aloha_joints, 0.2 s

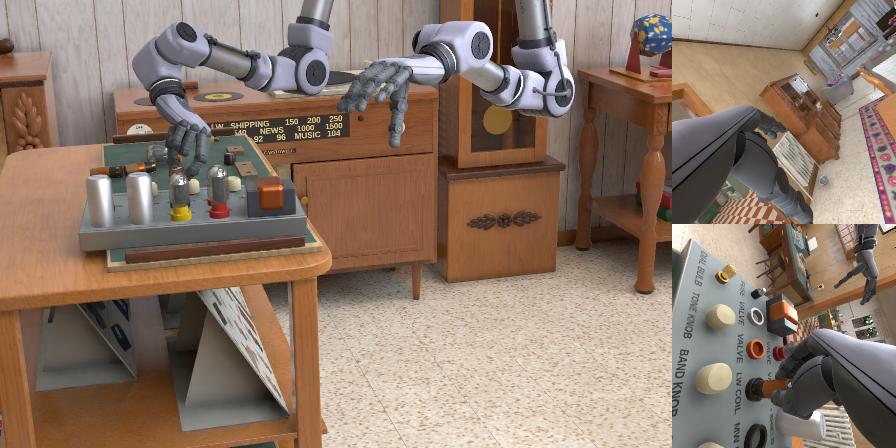R joints 16 -2 97 41 -96 -103, 521 -139 110, 44 12 -89, -26 97 0, 14, tips 15 31 124, 21 58 124, 5 62 126, -12 43 56, -28 40 50. L joints -17 3 135 0 -45 0, 455 282 250, 59 4 -80, -80 5 -59, 96, tips 15 12 123, 26 -105 124, 5 -106 125, -16 -106 122, -40 -102 103. Torso joints 609. Base. Camera 1507 1339 573, -64 -70 -31, -73 68 -2
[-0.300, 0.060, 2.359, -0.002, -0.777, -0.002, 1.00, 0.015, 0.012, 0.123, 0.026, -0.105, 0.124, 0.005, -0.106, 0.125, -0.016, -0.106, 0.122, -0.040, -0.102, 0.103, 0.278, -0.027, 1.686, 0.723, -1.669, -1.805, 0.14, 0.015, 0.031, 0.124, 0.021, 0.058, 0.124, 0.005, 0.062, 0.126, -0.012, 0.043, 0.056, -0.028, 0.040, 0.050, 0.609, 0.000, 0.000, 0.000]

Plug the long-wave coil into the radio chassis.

[-0.300, 0.060, 2.359, -0.002, -0.777, -0.002, 1.00, 0.015, 0.012, 0.123, 0.026, -0.105, 0.124, 0.005, -0.106, 0.125, -0.016, -0.106, 0.122, -0.040, -0.102, 0.103, 0.275, -0.026, 1.675, 0.722, -1.658, -1.814, 0.00, 0.018, 0.058, 0.113, 0.020, 0.048, 0.120, 0.005, 0.044, 0.117, -0.012, 0.043, 0.056, -0.028, 0.040, 0.050, 0.609, 0.000, 0.000, 0.000]
